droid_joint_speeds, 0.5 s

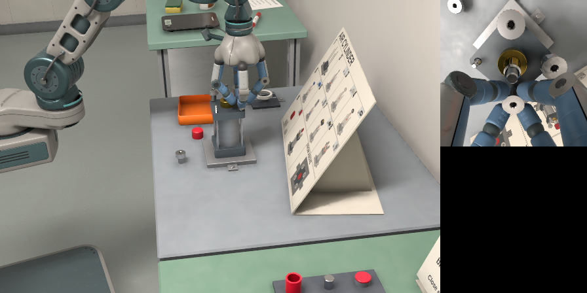R joints 36 -3 30 66 1 84 -17, 578 -339 165, 0 0 -100, 96 -27 0, 19, tips 0 -19 156, 19 0 157, 0 19 156, -19 0 156. Torso joints 524. Base. Camera 98 -1490 767, 30 81 -51, 93 -37 -4

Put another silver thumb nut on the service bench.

[0.03, -0.04, 0.00, -0.08, -0.02, 0.07, -0.31, 0.98, 0.000, 0.000, 0.000, 0.000, 0.000, 0.000, 0.000, 0.000, 0.000, 0.000, 0.000, 0.000, 0.000, 0.000, 0.000, 0.000]
